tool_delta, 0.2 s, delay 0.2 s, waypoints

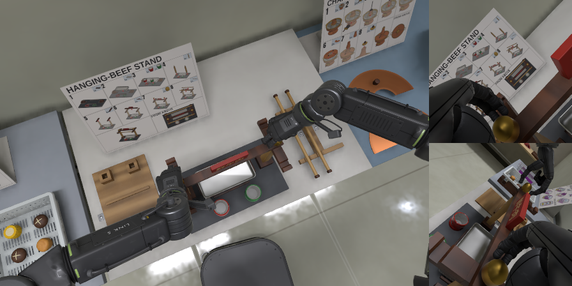R 180 779 239, 1 100 0, -93 1 -37, 37, tips 13 15 105, 19 64 105, 5 64 105, -8 34 55, -18 32 49. L -95 780 115, 1 100 -2, 29 -2 -96, 37, tips 12 -15 104, 20 -63 105, 5 -64 105, -9 -34 55, -18 -34 49. Base. Camera 1047, 0 96 28, 100 0 0

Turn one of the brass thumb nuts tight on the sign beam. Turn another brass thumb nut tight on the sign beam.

R500501499499499426499t500499500i500500500m500500500r500499501l500500500 L500498499503499416499t500500500m500500500r500500500l500501501 B500500500
